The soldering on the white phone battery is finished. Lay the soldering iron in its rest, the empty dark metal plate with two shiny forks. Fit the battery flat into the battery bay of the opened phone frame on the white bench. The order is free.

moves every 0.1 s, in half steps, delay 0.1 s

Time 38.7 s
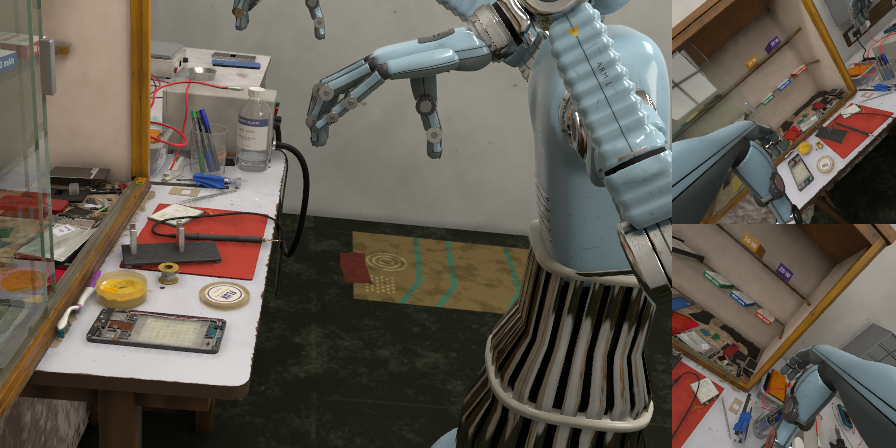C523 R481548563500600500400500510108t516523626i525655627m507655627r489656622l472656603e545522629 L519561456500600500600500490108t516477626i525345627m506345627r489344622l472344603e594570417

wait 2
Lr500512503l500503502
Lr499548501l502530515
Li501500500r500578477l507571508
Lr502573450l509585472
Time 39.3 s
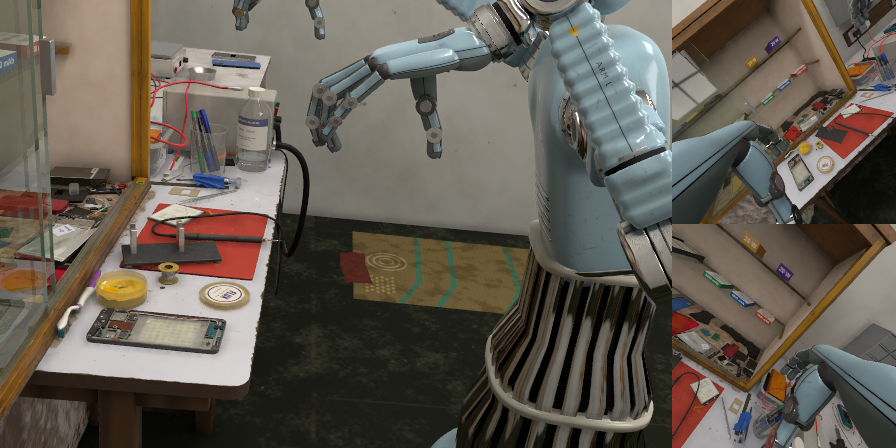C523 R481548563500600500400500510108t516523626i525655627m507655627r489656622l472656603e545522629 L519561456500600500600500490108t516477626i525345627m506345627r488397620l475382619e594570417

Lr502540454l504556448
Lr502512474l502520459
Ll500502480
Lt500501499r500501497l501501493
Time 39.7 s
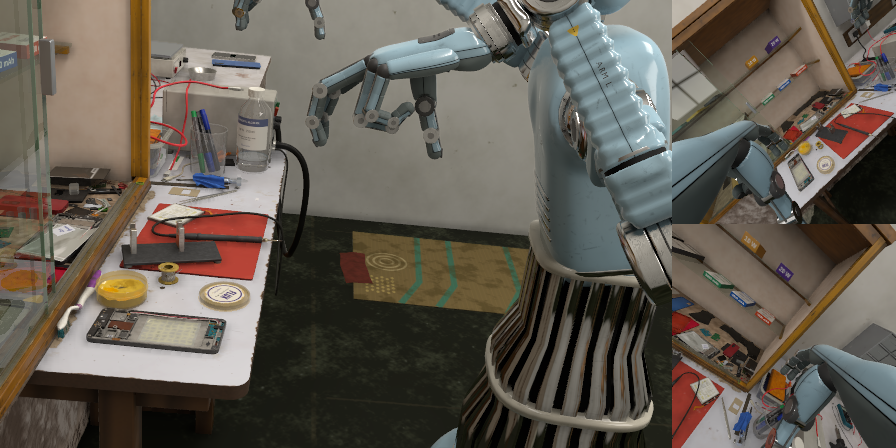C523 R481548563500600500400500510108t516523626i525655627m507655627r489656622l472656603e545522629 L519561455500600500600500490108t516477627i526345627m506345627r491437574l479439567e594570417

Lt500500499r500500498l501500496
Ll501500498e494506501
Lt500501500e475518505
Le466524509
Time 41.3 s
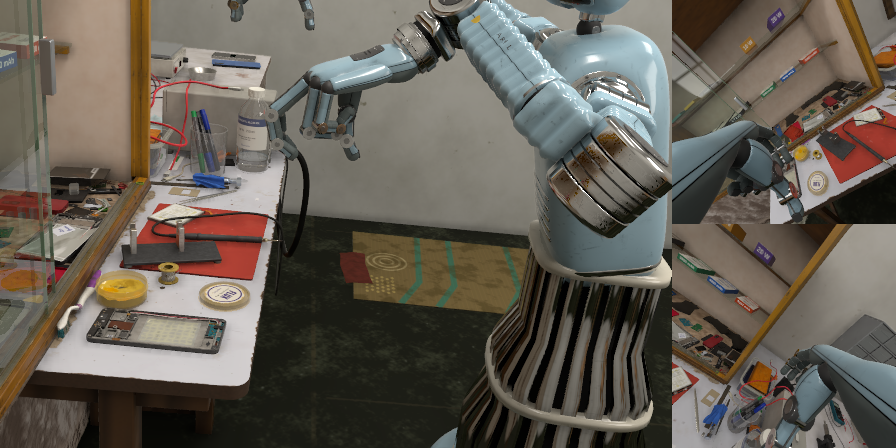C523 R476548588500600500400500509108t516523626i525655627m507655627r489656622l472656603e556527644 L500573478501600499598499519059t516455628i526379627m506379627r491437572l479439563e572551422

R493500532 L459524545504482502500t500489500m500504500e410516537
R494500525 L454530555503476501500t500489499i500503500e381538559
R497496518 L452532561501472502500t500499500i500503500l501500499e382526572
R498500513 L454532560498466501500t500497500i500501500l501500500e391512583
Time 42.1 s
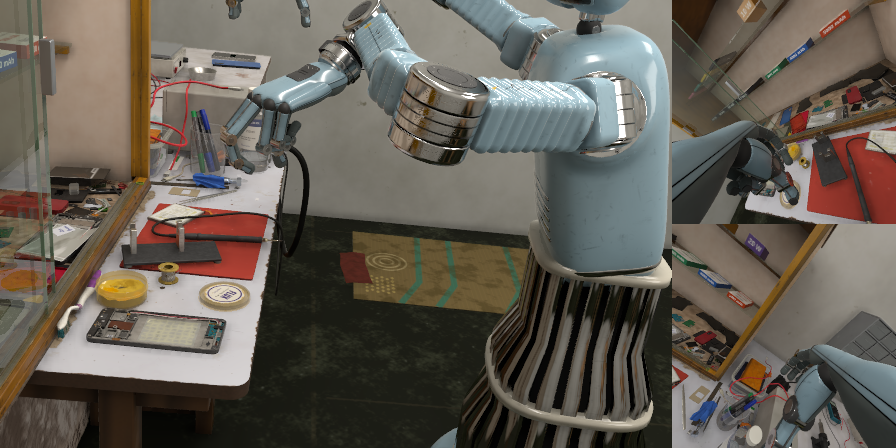C523 R474548594500600500400500510108t516523626i525655627m507655627r489656622l472656603e558527646 L480587502501600500576499565035t516438627i525386627m506386627r491437569l480439561e531545455

L469530537500444500500t500501500r500500502l500500502e454444607
L472526531501444502500m500498500e465458602
L478522525501444502500l501500500e474472597
L484522521500444500500e479486594
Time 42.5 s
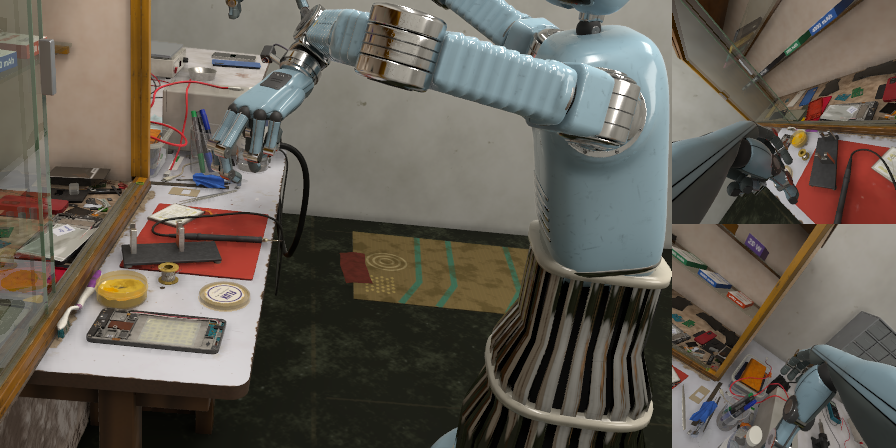C523 R474548594500600500400500510108t516523626i525655627m507655627r489656622l472656603e558528646 L474593509500600500542500591039t516439627i525383627m507383627r491437571l479439563e522536478

L487522517500446500500e483496592
L488520514500448500500e491500582
L490516511500450500500e495506577
L493512509499460503500e497508565
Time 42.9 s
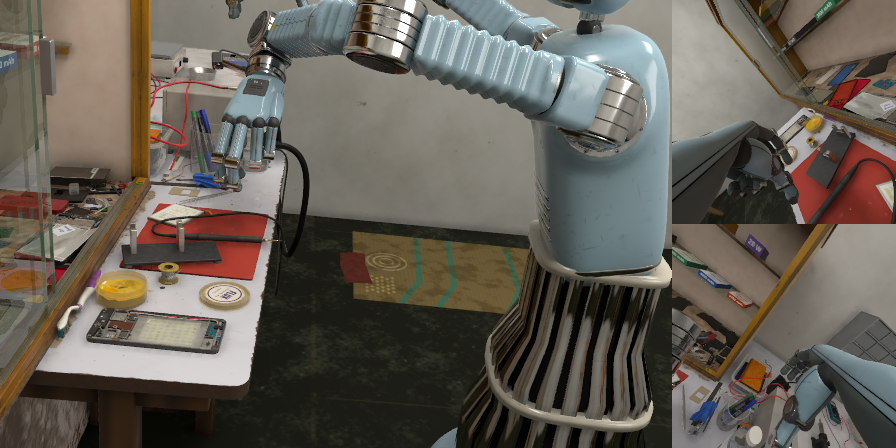C523 R474548594500600500400500510108t516523626i525655627m507655627r489656622l472656603e558528646 L472597512501600500502500600039t516439627i525383627m507383627r491437571l479439563e520536497

L496508505499474503500e498508543
L498504504500486500500e502506522
hold
hold
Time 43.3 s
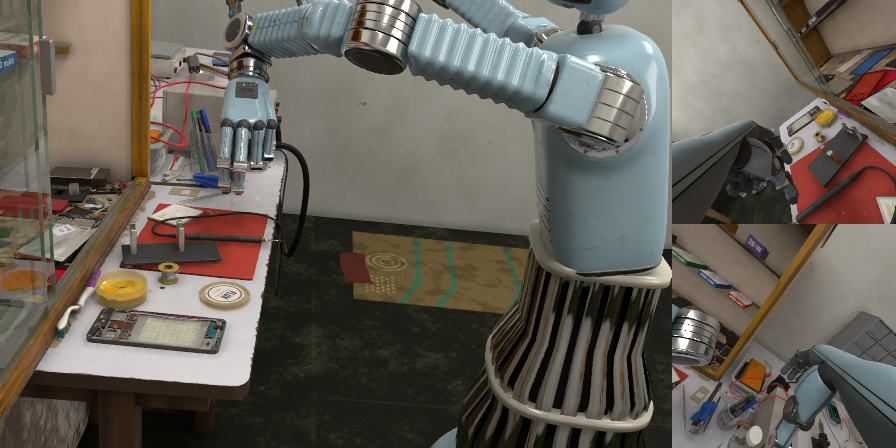C523 R474548594500600500400500510108t516523626i525655627m507655627r489656622l472656603e558528646 L471599513500600500488500599039t516439627i525383627m507383627r491437571l479439563e520537503

L501500497501500502500
hold
L500500500500500500500
hold
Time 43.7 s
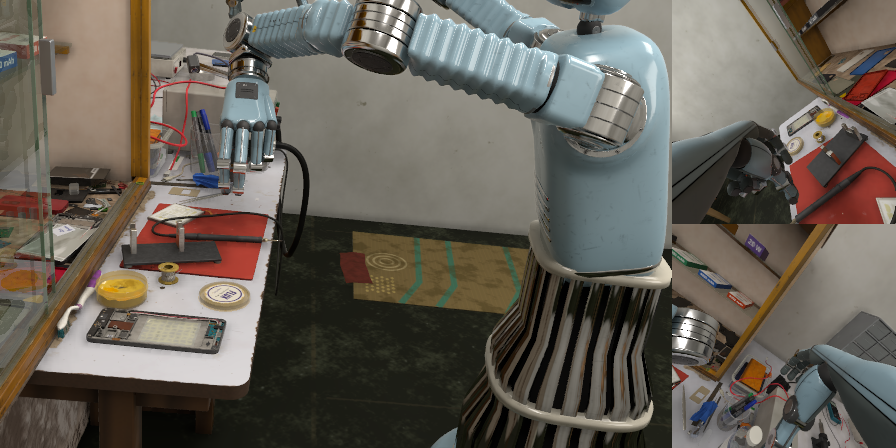C523 R474548594500600500400500510108t516523626i525655627m507655627r489656622l472656603e558528646 L471599513500600500488500599039t516439627i525383627m507383627r491437571l479439563e520537503

hold
R500504500 L502506499
R497520499e488530503 L500520500e493514500
R497540499499500498500e479558503 L498538501499500498500e488532495
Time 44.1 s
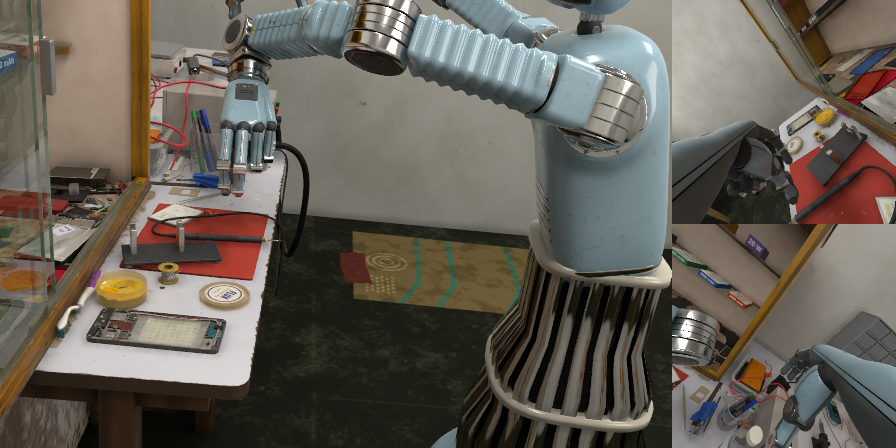C523 R474549594500600500400500510108t516523626i525655627m507655627r489656622l472656603e557530646 L471601513500600500488500599039t516439627i525383627m507383627r491437571l479439563e519539503

R496556500e475568505 L497552499e483542491
R498554501e481564507 L499552498e484540489
R503542501e482556506 L502542499e485534490
R503538498e481554504 L503538501e485532490
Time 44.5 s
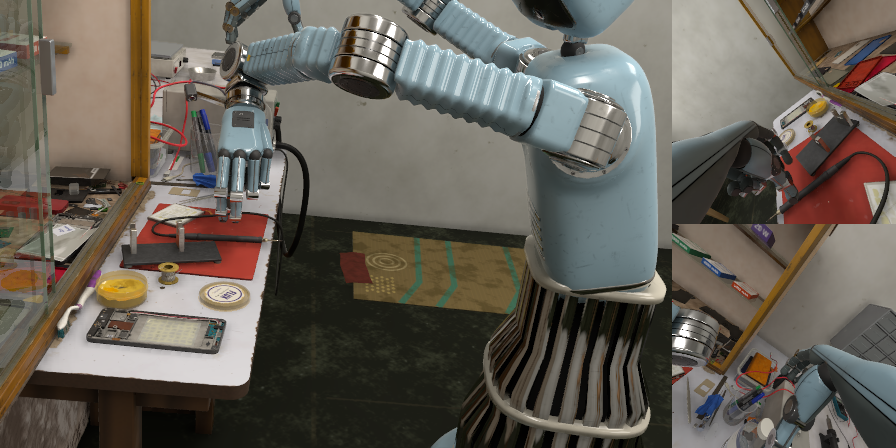C523 R474561594501600500400501510108t516523626i525655627m507655627r489656622l472656603e553545648 L470612513500600500488501599039t516439627i525383627m507383627r491437571l479439563e515548501

R503532498e480550502 L502530499e486526488
R506516499501500502500e484540500 L502514499e489518490
R507498500 L503500498501500502500e494504494
hold
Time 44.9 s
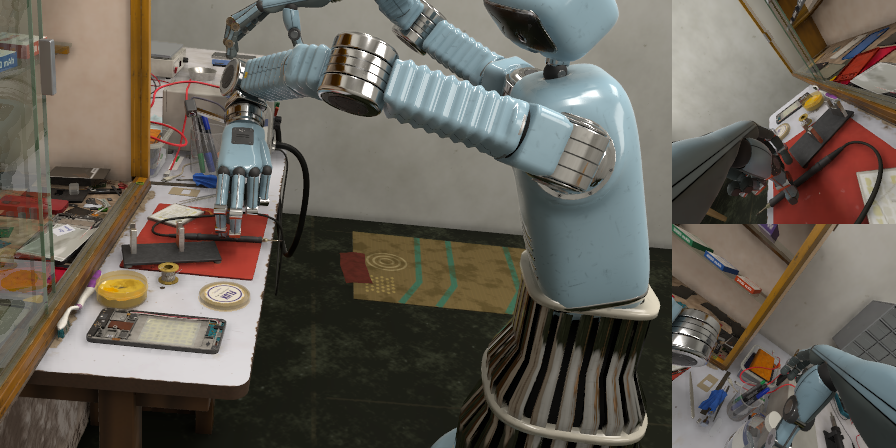C523 R474565594500600500400500510108t516523626i525655627m507655627r489656622l472656603e550553648 L470616513500600500488500599039t516439627i525383627m507383627r491437571l479439563e513551499

L503498501
hold
hold
L499510498t500495499i500505500m500505500
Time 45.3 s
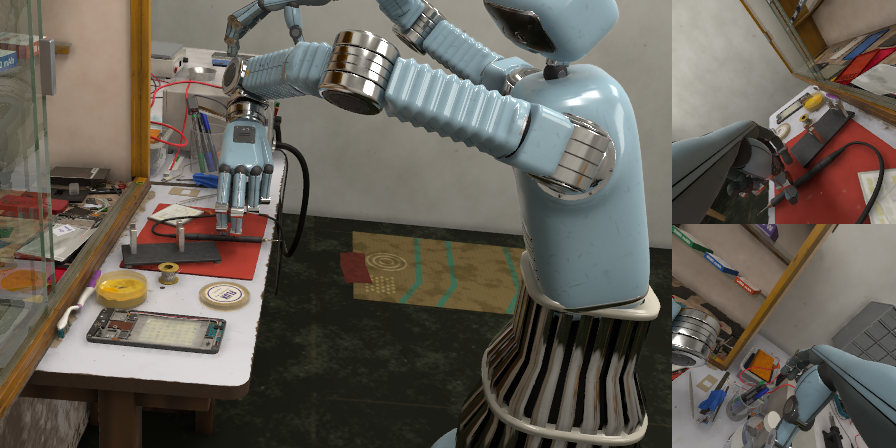C523 R474565594500600500400500510108t516523626i525655627m507655627r489656622l472656603e550552648 L471616513500600500488500599039t516439627i525383627m507383627r491437571l479439563e513551499

L499518498e498504508
L497522499t500495499i500505500m500505500e500500512
L498520501t500495502i500505500m500505500e500500512
L500516500t500495500i500505500m500505500e500502507
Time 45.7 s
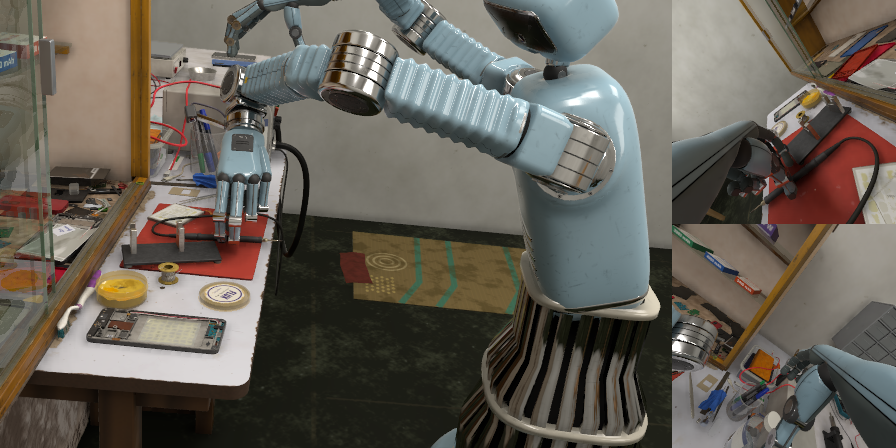C523 R474565594500600500400500510108t516523626i525655627m507655627r489656622l472656603e550553648 L470620513500600500488500599028t516433626i525389627m507388627r491437571l479439563e513551500

L499510498t500495499i500505500m500505500e499502505
Lt500496498i500505500m500505500e500498504
L500504500501500497500i500505500m500505500
Lt500499500i500505500m500505500
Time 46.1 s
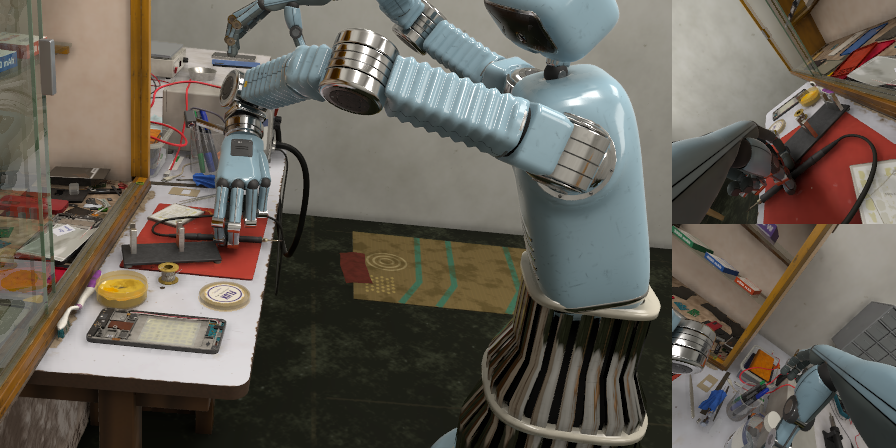C523 R474565594500600500400500510108t516523626i525655627m507655627r489656622l472656603e550552648 L470621513500600500488500599014t516426626i526395627m507396627r491437571l479439563e513551501

L501504502500500500500i500505500m500505500
Lm500505500
R499500498 Lt500497499i500505500m500505500
L501502502t500499500i500505500m500499500
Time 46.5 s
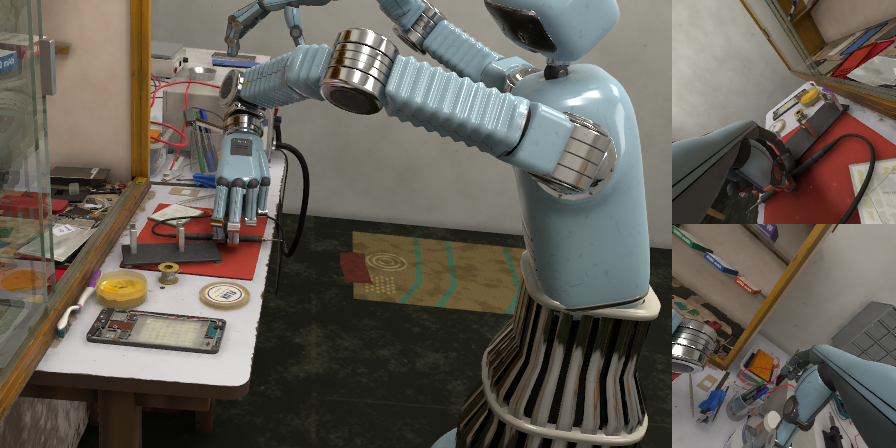C523 R474565594500600500400500510108t516523626i525655627m507655627r489656622l472656603e550552648 L470621513500600500488500599008t516425626i526401627m507401627r491437571l479439563e513551502

L501500506i500500501m501500500e502496511
L500500512t500498499i499500500m500501499r499500499l501500499e502494520
L500502516t500495498i499501499m500503499r500500496l501500497e504492526
L498502513t500495498i499503499m499504499l501500496e502498520
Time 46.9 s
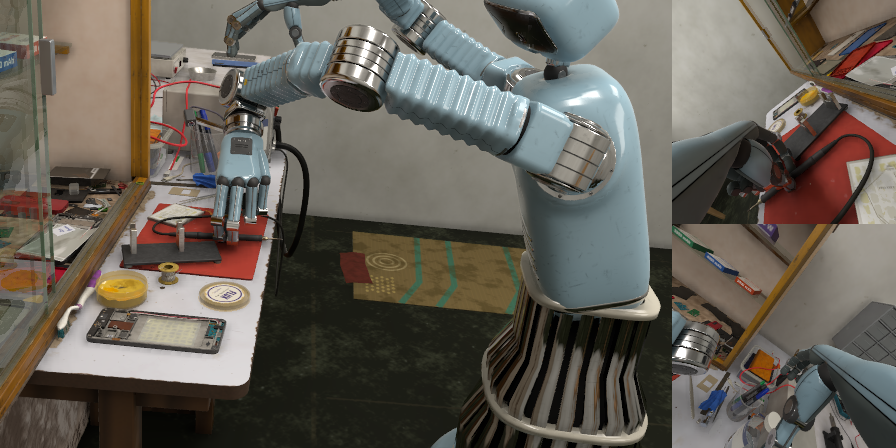C523 R474565594500600500400500510108t516523626i525655627m507655627r489656622l472656603e550553648 L470621515500600500488500599007t516424626i525400627m507401627r491437570l480439561e514550505

L499504510r500500496l501500496e502500515
Lr499500496l501500497
Lr499500496l501500497
Lr499500496l500500497
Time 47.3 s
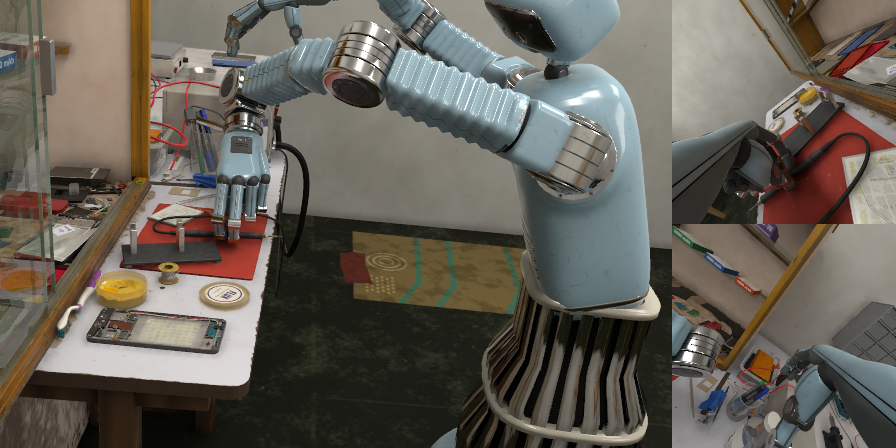C523 R474565594500600500400500510108t516523626i525655627m507655627r489656622l472656603e550552648 L470621517500600500488500599006t516423626i525401627m506401627r491438565l479439557e514550507

Lr500500496l500500497
L500500500
Lr500499497l500499497
hold
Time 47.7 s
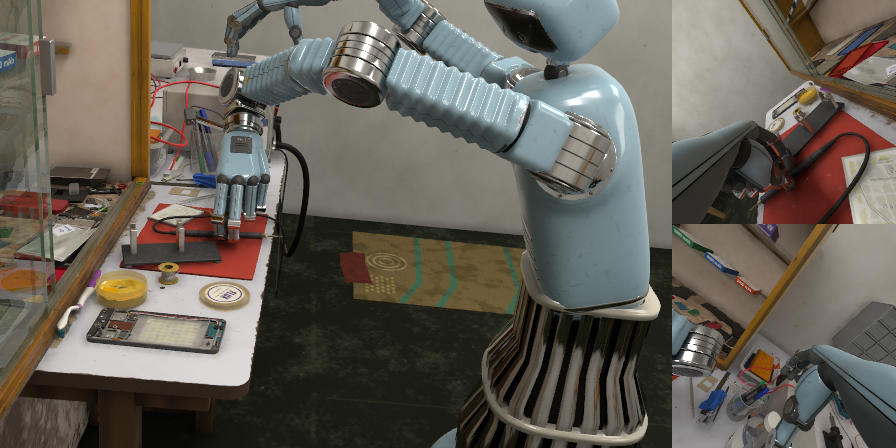C523 R474565594500600500400500510108t516523626i525655627m507655627r489656622l472656603e550552648 L470621517500600500488500599006t516424626i525401627m506401627r491438561l479438553e514550507

hold
Lm500502499r499499499l500500498
Lt500499500i500501500m500501500l501500500
L500502500t500501500i500499500m500499500r500500501l500500501
Lt500504500i500497500m500497500
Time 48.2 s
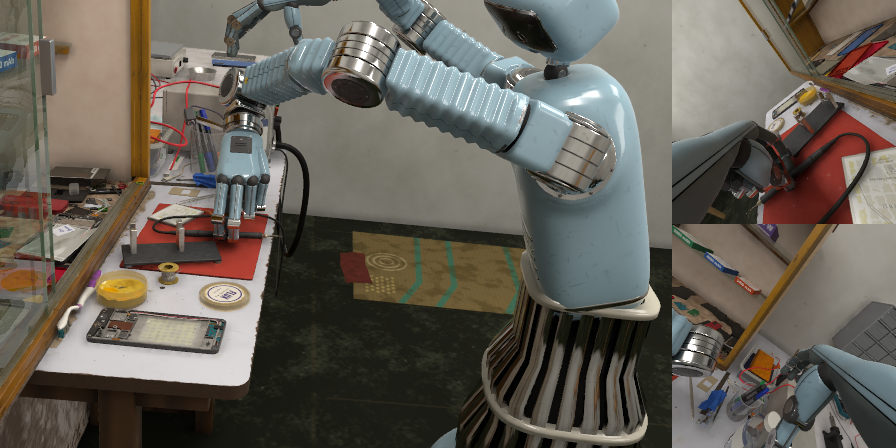C523 R474565594500600500400500510108t516523626i525655627m507655627r489656622l472656603e550552648 L470621517500600500488500599007t516424626i525400627m506401627r490437559l478437552e514550507

Lt500504502i500495500m500495500
Lt500502502
Lt500501501
Lt500503501
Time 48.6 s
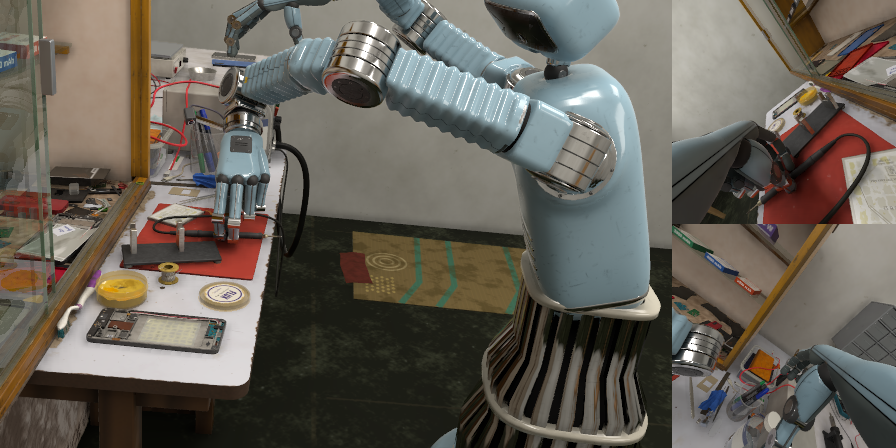C523 R474565594500600500400500510108t516523626i525655627m507655627r489656622l472656603e550552648 L470621517500600500488500599013t516425627i525396627m506396627r491438560l478437553e514550507

hold
Lt500504501
L498502501
L490502499t500504500
L482502497
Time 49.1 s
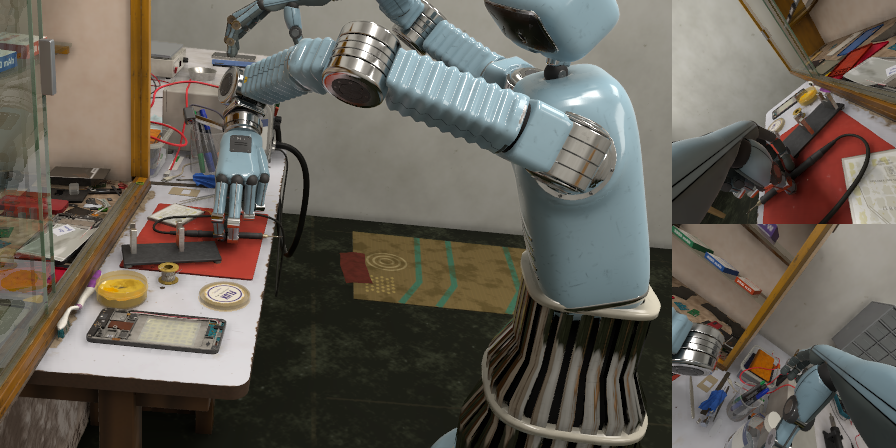C523 R474565594500600500400500510108t516523626i525655627m507655627r489656622l472656603e550552648 L469621516500600500488500599016t516428628i525396627m506396627r491438560l478437553e514550507

L480502498t501501500
L483504499t502496499
L489506497t502495499
L496510498t502495499
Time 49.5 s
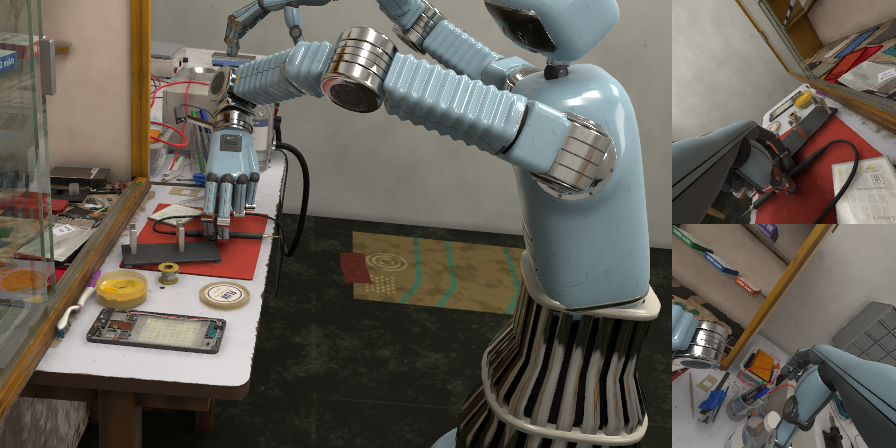C523 R474565594500600500400500510108t516523626i525655627m507655627r489656622l472656603e550552648 L465621516500600500488500599015t516427627i525396627m506396627r491438560l478437553e514552509

L499510498
R500500500
hold
R499500498
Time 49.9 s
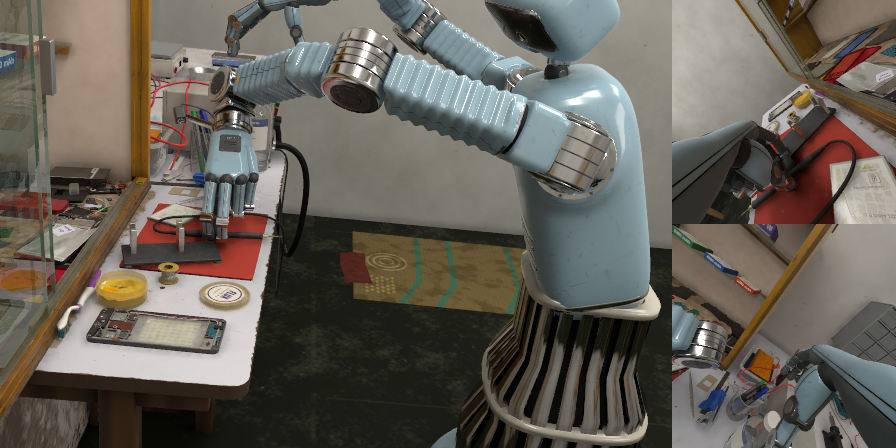C523 R475565595500600500400500510108t516523626i525655627m507655627r489656622l472656603e550552648 L465621517500600500488500599012t517425626i525395627m506396627r491438560l478437553e514552509

Lt500496499i500503500m500503500r500500509l502502509
L499510494t500495499i500505500m500505500r500499511l502502510
Lt500496500
Lt500499500i500499500m501500500
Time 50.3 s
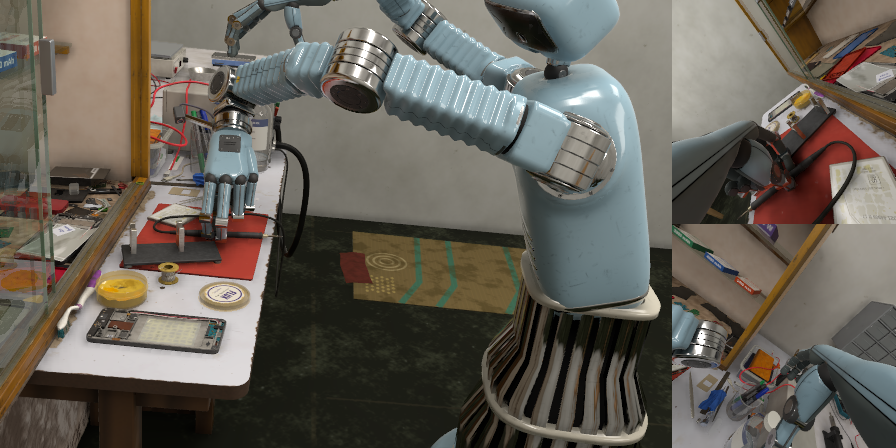C523 R475565594500600500400500510108t516523626i525655627m507655627r489656622l472656603e550552648 L465621516500600501488499599007t516423627i526399627m506399627r491437570l479440562e514552509

L501510497t501497498i500501499m500501499r500500499l501500499
Lt501493497i499503499m500503499r500500496l501500496
Lt501491496i499505499m499505498
Lr499500496l501500496
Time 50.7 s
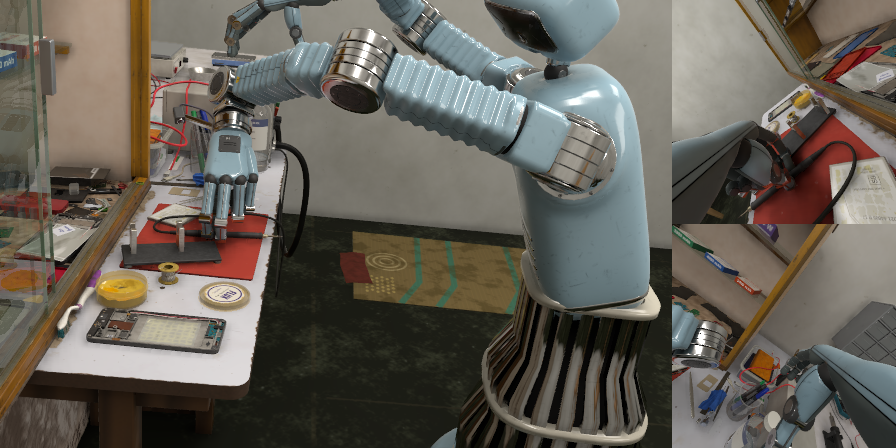C523 R474565594500600500400500510108t516523626i525655627m507655627r489656622l472656603e550552648 L465622516500600500488500599006t516422626i525399627m507400627r491437568l480439560e514552509

Li499505499r499500496l501500497
Ll501500497
Lr500500496l500500497
Li500504499r500500496l500500497
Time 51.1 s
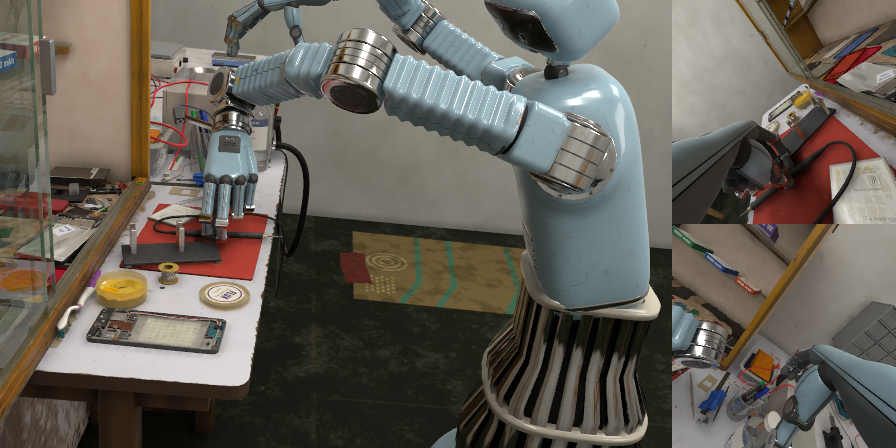C523 R474565594500600500400500510108t516523626i525655627m507655627r489656622l472656603e550552648 L465622516500600500488500599005t516422625i525400627m506400626r491437563l479439556e514552509

L501508497
L501506497r499499497l500499497
L501500497
L500492496499502498500
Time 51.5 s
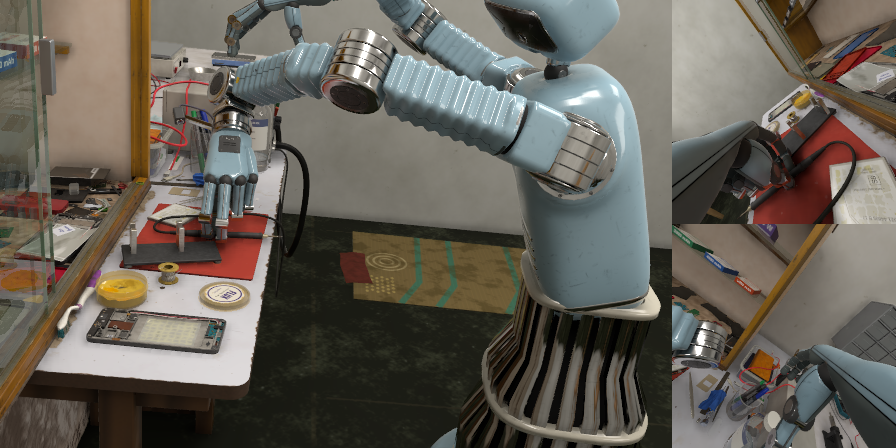C523 R474565594500600500400500510108t516523626i525655627m507655627r489656622l472656603e550553648 L465621516500600500488500599005t516422625i526400627m506400626r490437559l478438552e514552509

L499480494500508500500r500498498l501499498
R502498499 L497468495500516500500
L494460494500524500500
L490460492500530500500t501494498i499504499m500504499
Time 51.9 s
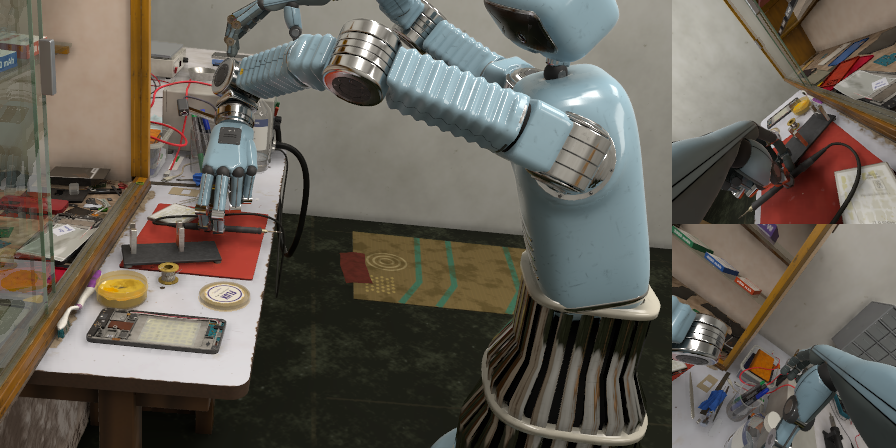C523 R474565594500600500400500510108t516523626i525655627m507655627r489656622l472656603e550552648 L464616515500600500500500600003t516420625i525400627m506400626r490435557l479437551e515547505

Re501500502 L488460488500538500500e516450465
L487466487500544500500e519448458
L486472485500546500500
L486480485500546500500
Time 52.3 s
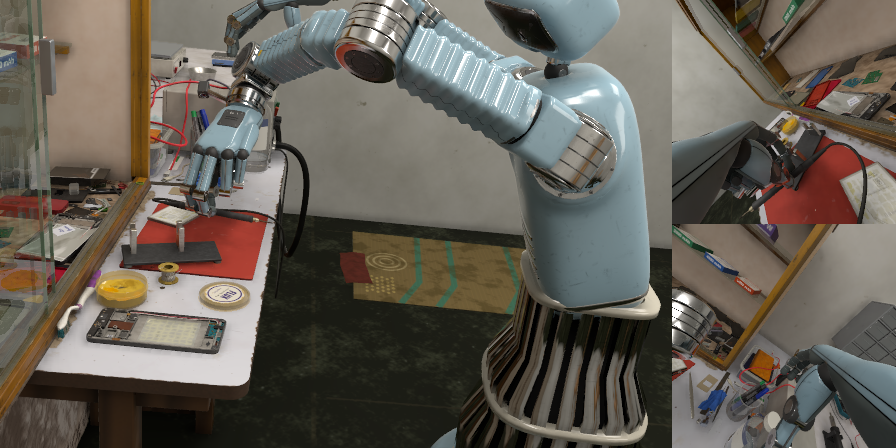C523 R474565594500600500400500510108t516523626i525655627m507655627r489656622l472656603e551551649 L461608512500600500531500595003t516420625i525400627m506400627r491435557l479437551e519536496

L484488484500546500500
L484488484500546500500
L486490485501546502500
L486492485501548502500
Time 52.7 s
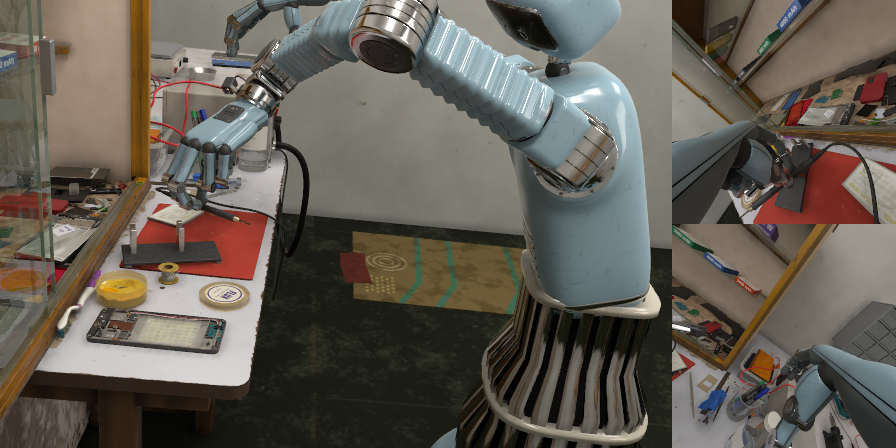C523 R474565594500600500400500510108t516523626i525655627m507655627r489656622l472656603e550552649 L457606509500600499563500578003t516420625i525400627m506400627r491435557l479437551e523532483

L484496484500548500500e528488437
L484496484500546500500
L484496484502546499500
L485496483503546501500
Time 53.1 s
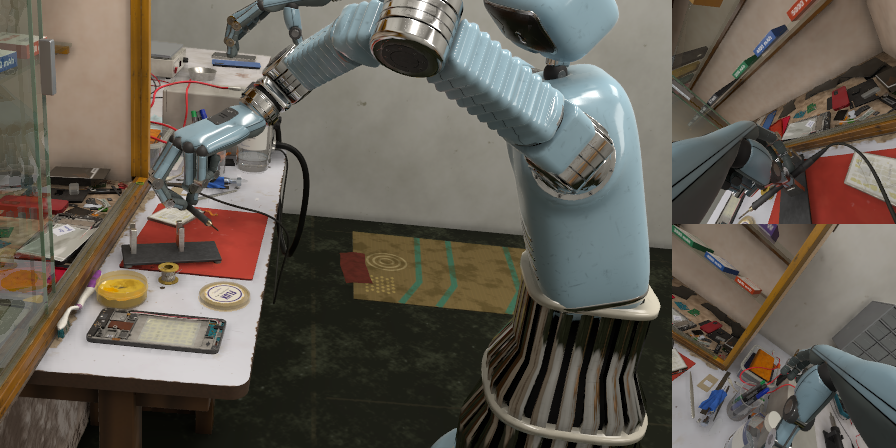C523 R474565594500600500400500510108t516523626i525655627m507655627r489656622l472656603e550552648 L453605506500600500586500550003t516420625i525400627m506400627r491435557l479437551e529531468

L486498485501546502500
L485500486500548500500e532510441
L486500485500548500500
L486498485501546502500
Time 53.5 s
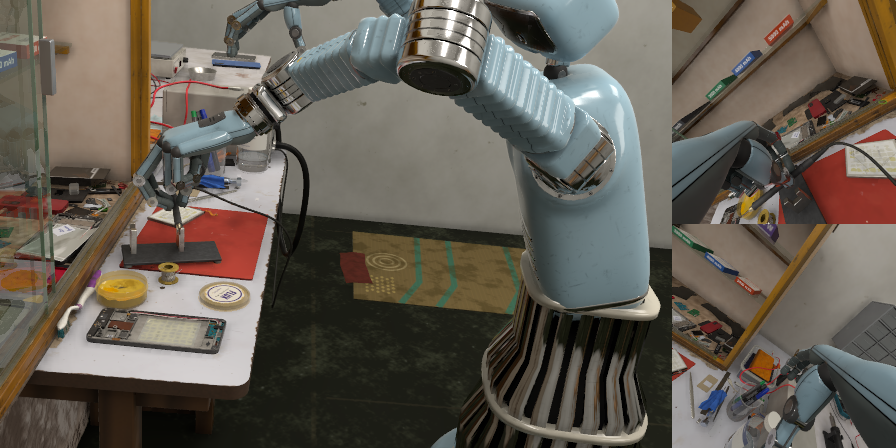C523 R474565594500600500400500510108t516523626i525655627m507655627r489656622l472656603e550552648 L450605503500600499599500516003t516420625i525400627m506400627r491435557l479437551e536533455

L487500487502546499500
L488502488502546499500
L488502488503546501500e518528464
L488502488502546499500
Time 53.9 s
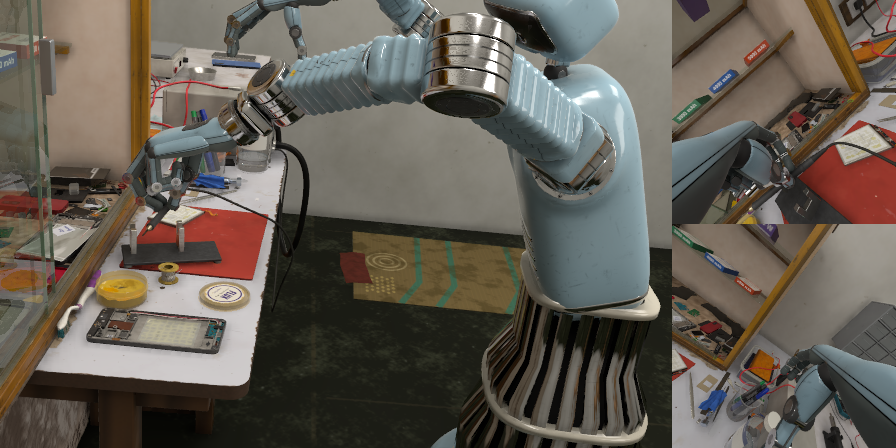C523 R474565594500600500400500510108t516523626i525655627m507655627r489656622l472656603e550552648 L448605500500600500598500480003t516420625i525400627m506400627r491435557l479437551e541538446

L490502487500546500500
L489500490501546502500
L489502490501546502500
L489504490500546500500
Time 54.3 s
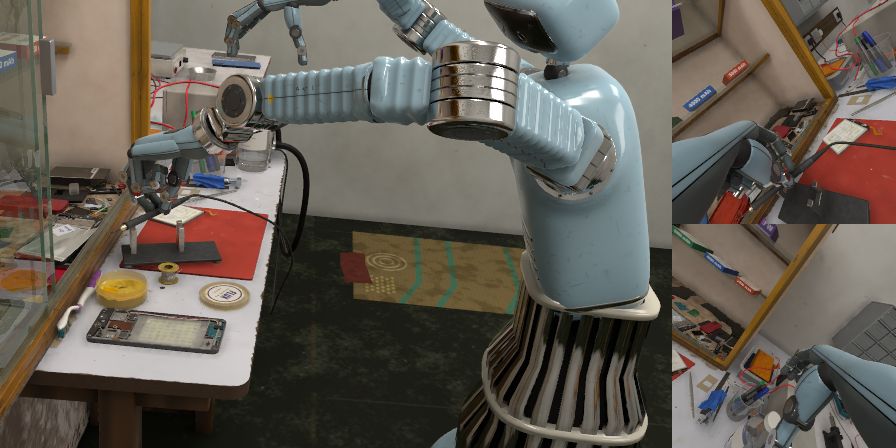C523 R474565594500600500400500510108t516523626i525655627m507655627r489656622l472656603e550552648 L446606498500600500585500447003t516420625i525400627m506400627r491435557l479437551e541544442

L493504492500548500500
L495502496500548500500
L495504496501548502500
L495504496501548502500
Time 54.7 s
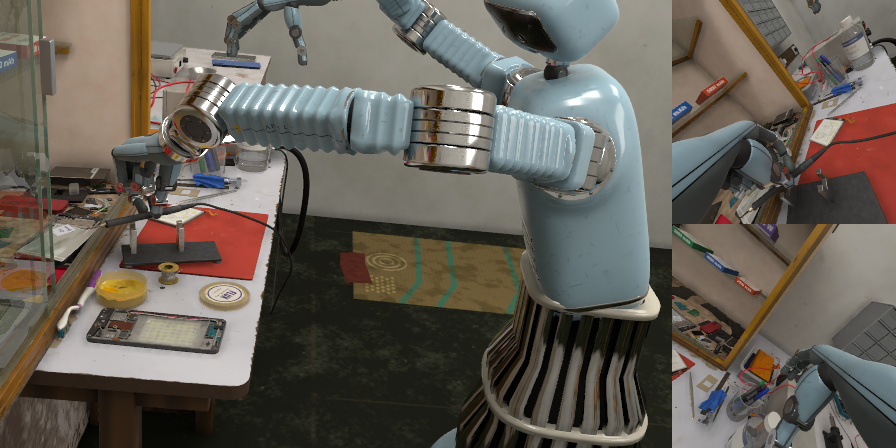C523 R474565594500600500400500510108t516523626i525655627m507655627r489656622l472656603e550552648 L444607497500600500561500421003t516420625i525400627m506400627r490435557l479437551e535555444

L496504498500546500500e455544538
L496504498500542500500
L498506497500532500500e459534545
L499504498499522498500t500495498m500505498
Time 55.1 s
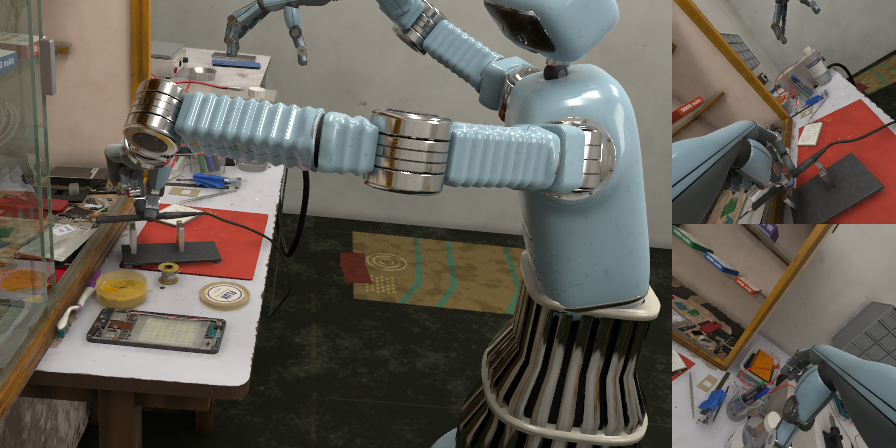C523 R474565594500600500400500510108t516523626i525655627m507655627r489656622l472656603e550552648 L443608496500600501534501406003t516420625i525400627m506400627r490435557l479437551e525564453

hold
L501500502498504501500
hold
hold
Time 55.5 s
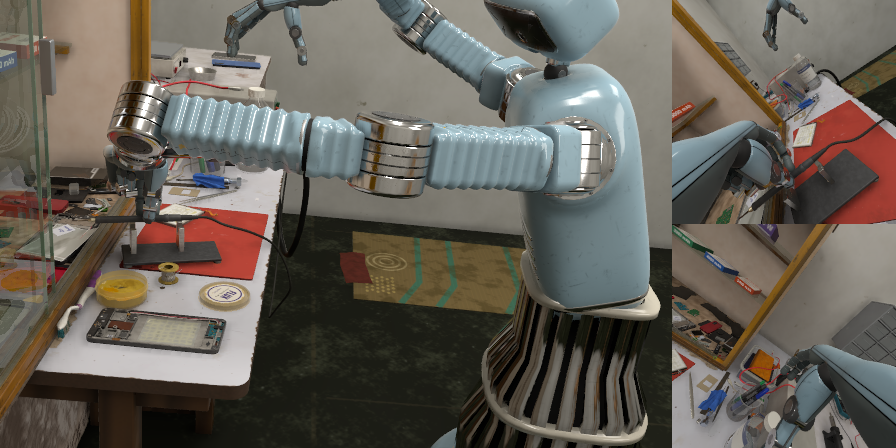C523 R474565594500600500400500510108t516523626i525655627m507655627r489656622l472656603e550552648 L443608496500600500529500404003t516420625i525401627m506400627r490435557l479437551e523565456

L504506502497498499500
L509514504
L511518503500498500500
L507516503
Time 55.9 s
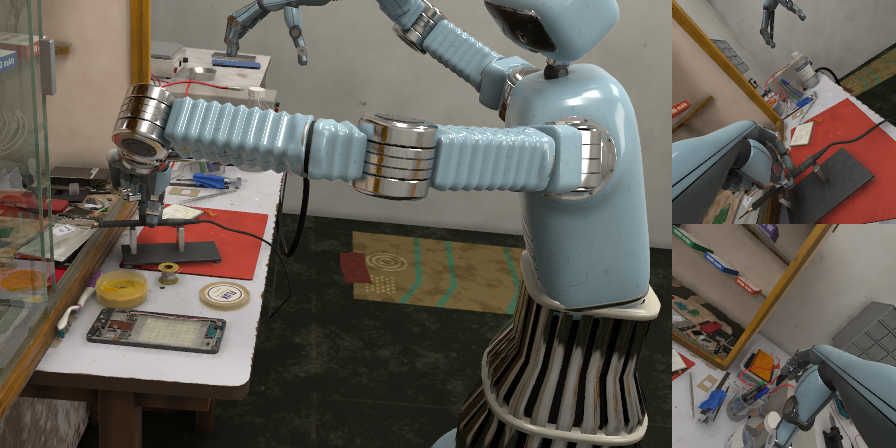C523 R474565594500600500400500510108t516523626i525655627m507655627r489656622l472656603e550552648 L444611497500600499530499405003t516420625i525401627m506400627r490435557l479437551e525565453

L505514501
L503514501
L503508501
hold
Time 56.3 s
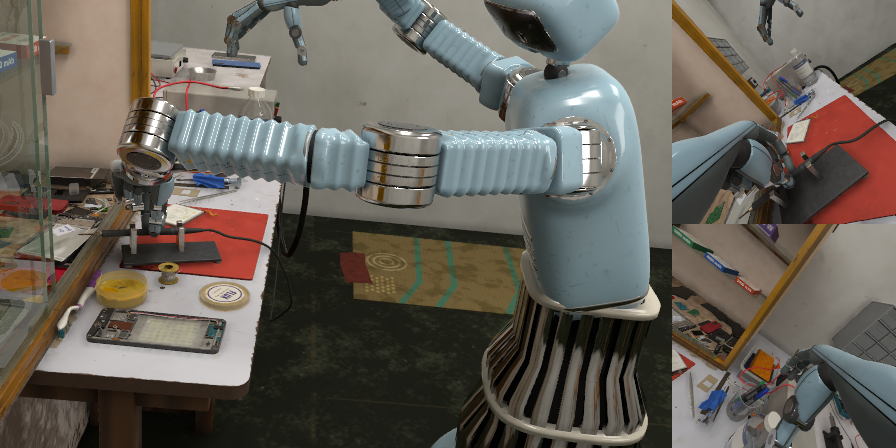C523 R474565594500600500400500510108t516523626i525655627m507655627r489656622l472656603e550552648 L445613497500600500530500405003t516420625i525401626m506400627r490435557l479437551e525567452

hold
hold
Lt500497499i500502500m500503499
L500498500t500499500i500501500m500501500
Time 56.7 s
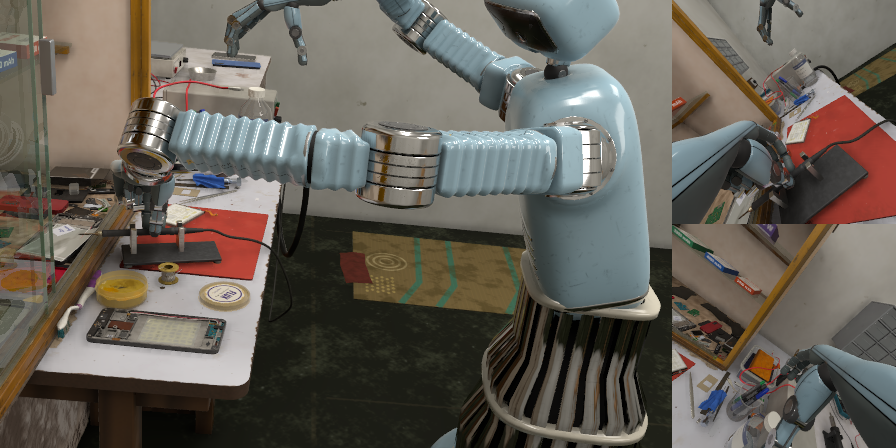C523 R474565594500600500400500510108t516523626i525655627m507655627r489656622l472656603e550552648 L445613497500600500530500405003t516420625i525401627m506400627r490435557l479437551e525567452

Lt500502500i500498500m500498500l500500501
Lt500504500i500496500m500496500l500500501
Lt500504501i500496500m500496500l501500500
Lm500497500l501500499
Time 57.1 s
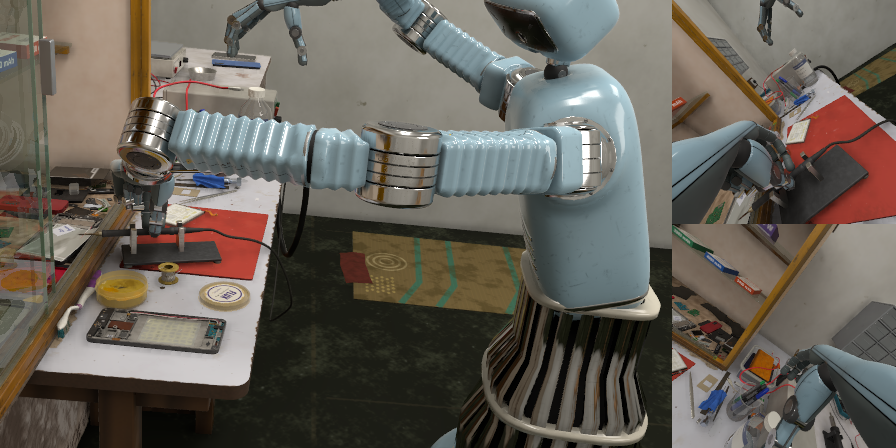C523 R474565594500600500400500510108t516523626i525655627m507655627r489656622l472656603e550552648 L445613497500600500530500405010t516424626i525397627m507397627r490435557l478437551e525567452

Lt500503500i500497500m500497500r500501506l501502504
Lr500501505l500500505
L503496501t500504501i500496500m500496500r500501509l501501505
L503492501t500511503i500485501m500485501r500500505l502502505
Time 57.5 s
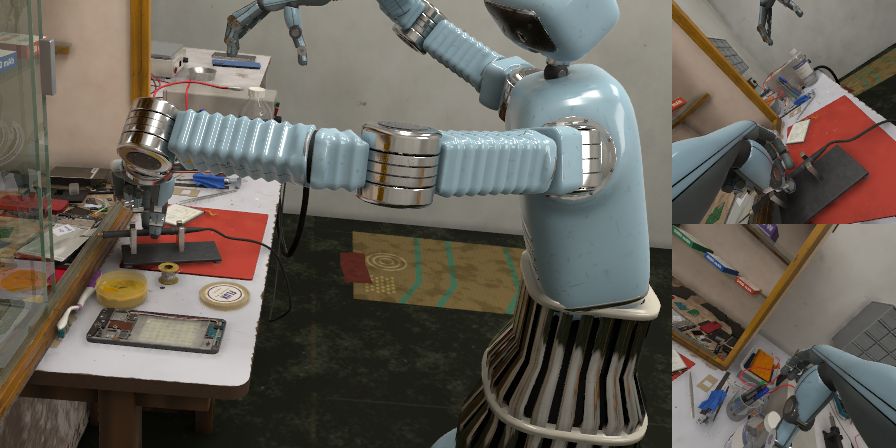C523 R474565594500600500400500510108t516523626i525655627m507655627r489656622l472656603e550552648 L445613497501600500530500405017t516427626i525394627m507393627r491437564l478438556e525566452

L500484500t501520502i500476501m500475500r499499505l502502505
L500474500t501526501i500475500m500477501r500500503l501501504
L501466502500498500500i500482499m500482499r500500503
L501460509500494500500t500511498r500500502l501499502
